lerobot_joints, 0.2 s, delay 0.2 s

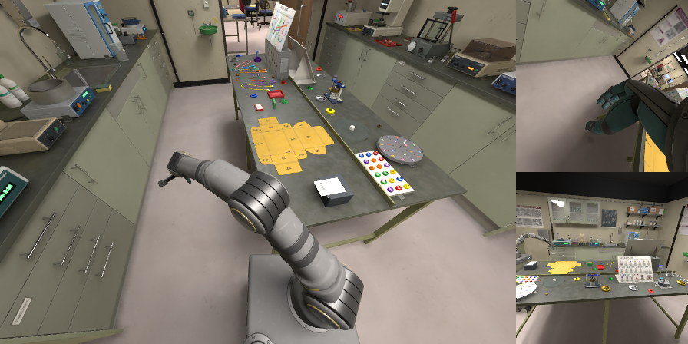R joints -55 40 -4 76 -28 30 47, 458 448 132, 5 2 -100, 90 44 5, 37, tips 13 14 105, 18 64 106, 3 64 105. Torso joints 570. Base. Head 0 50. Camera 17 160 688, 64 0 -77, 0 -100 0
{"j1.pos": -55.0, "j2.pos": 39.9, "j3.pos": -4.4, "j4.pos": 76.1, "j5.pos": -28.4, "j6.pos": 30.3, "j7.pos": 46.9, "grip.pos": 46, "thumb_x.pos": 12.9, "thumb_y.pos": 14.2, "thumb_z.pos": 105.1, "index_x.pos": 17.7, "index_y.pos": 63.8, "index_z.pos": 105.6, "middle_x.pos": 3.4, "middle_y.pos": 63.8, "middle_z.pos": 105.3, "t1.pos": 570.2, "forward.pos": 0.0, "left.pos": 0.0, "turn_left.pos": 0.0, "pan.pos": 0.1, "tilt.pos": 50.0}

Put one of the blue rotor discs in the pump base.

{"j1.pos": -55.0, "j2.pos": 40.0, "j3.pos": -4.4, "j4.pos": 76.0, "j5.pos": -28.4, "j6.pos": 30.4, "j7.pos": 46.9, "grip.pos": 46, "thumb_x.pos": 13.0, "thumb_y.pos": 13.9, "thumb_z.pos": 105.1, "index_x.pos": 17.6, "index_y.pos": 63.9, "index_z.pos": 105.6, "middle_x.pos": 3.5, "middle_y.pos": 63.9, "middle_z.pos": 105.3, "t1.pos": 570.2, "forward.pos": 8.9, "left.pos": 89.9, "turn_left.pos": -11.5, "pan.pos": 0.1, "tilt.pos": 50.0}
